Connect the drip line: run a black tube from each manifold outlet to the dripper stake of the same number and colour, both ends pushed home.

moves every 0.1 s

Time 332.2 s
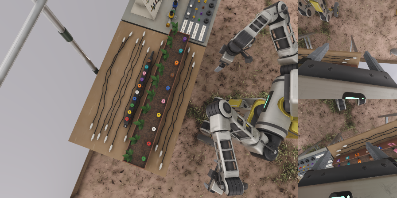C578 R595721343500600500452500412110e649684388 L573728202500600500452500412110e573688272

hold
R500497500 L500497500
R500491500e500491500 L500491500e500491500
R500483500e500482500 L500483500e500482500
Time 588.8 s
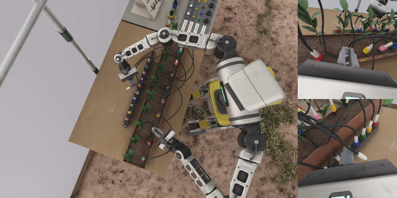C578 R478767317539555427414495450000e521712375 L505754255437556554565498576011e582704170

hold
hold
L499500500500500500500
hold
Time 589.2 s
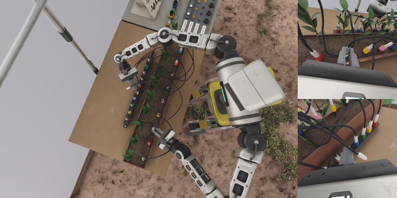C578 R478767317540555427414495450000e521712375 L505754255438556554565498576011e582704170

hold
hold
L500500500
hold
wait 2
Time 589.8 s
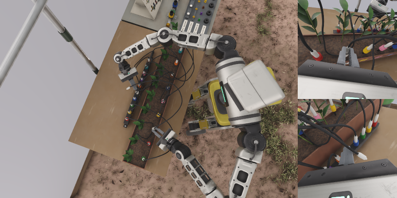C578 R478767317540555427414495450000e521712375 L505754255438556554565498576011e583704170

R499498503500500500524 L500500500500500500513
R497496506
R494492510
R493488512
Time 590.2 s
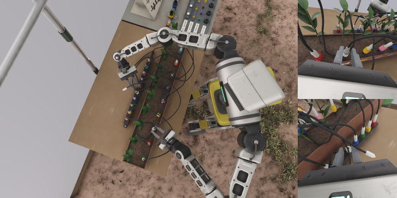C578 R476765320540555427414495450024e521711375 L505754255438556554565498576024e583704170

R493480512499499502500 L500498498
R493472511499498505500 L502494496
R495463507498497508500 L505487493498500499500
R497455503497495510500 L507479491497500499500
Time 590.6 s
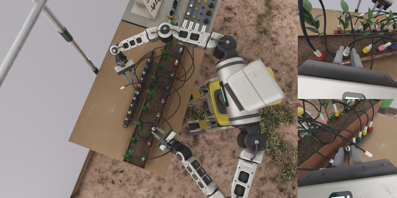C578 R474753324538557427416488448024e522705379 L506751253438557554565499576024e584701169

R498451501497495511500 L507469488494500499500
R498450500497495512500 L506462486490501499500
R495453500497495512500e503475507 L504457484486502499500e505489498
R491458500498496512500 L502455482483502498500e503477501
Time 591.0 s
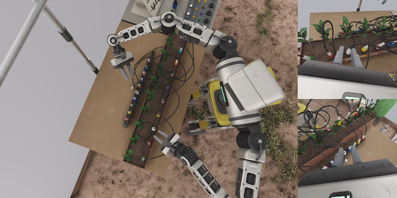C578 R472732325533560427424471442024e524694384 L509734247439565546566509575024e589694168

R485473501499497512500 L503459478483503496500e501468502
R480490503500497512500 L505460473482504496500
R480512504501498512500 L509472466482504495500
R483531503502498511500 L511485460483504493500
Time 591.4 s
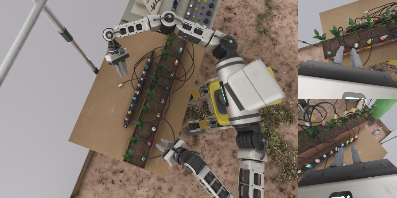C578 R465727326524565428433458439024e522691381 L511719235445578530571524566024e592684168

R488543502503497511500 L511491459485504493500
R493549502503497511500 L510495462487504494500
R497551502503497510500 L508497472490503495500
R498548501503497509500 L505498482494501497500
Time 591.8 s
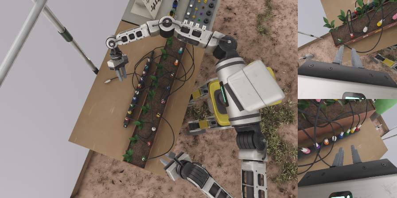C578 R461747327516572432443450434024e522699380 L516716220454587516577530557024e596684167

R498541499503498507500 L501500491497500498500
R500533498502499505500e500509499
R502522498 L500500500
R502512498
